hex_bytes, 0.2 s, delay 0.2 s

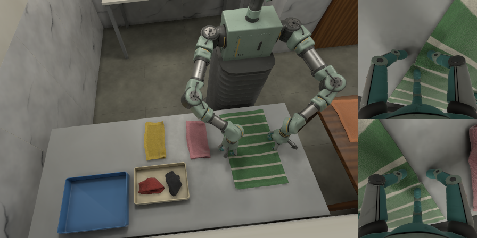R 230 1212 442, 0 100 0, -59 0 81, 49, tips 0 -33 146, 26 15 147, -29 17 146. L 518 1212 474, 0 100 0, -41 0 -91, 50, tips 0 32 147, 28 -16 146, -29 -18 146. Base. Camera 2029, -5 88 48, 100 5 0

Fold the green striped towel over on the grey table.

7EF7FD801800800800C0180081D7FF7DB7E080080F7FC7FE7EA804801800800800BC88007DE7FF7E480980081F8107FD800800800
